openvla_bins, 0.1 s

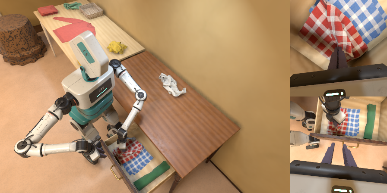R -283 389 1285, 26 43 86, 58 64 -50, 30. L -172 439 1554, -3 68 73, 2 73 -68, 2. Base. Camera 2118, 3 -64 -77

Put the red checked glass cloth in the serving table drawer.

128 128 128 128 128 128 60 129 126 127 130 130 131 0 128 128 128
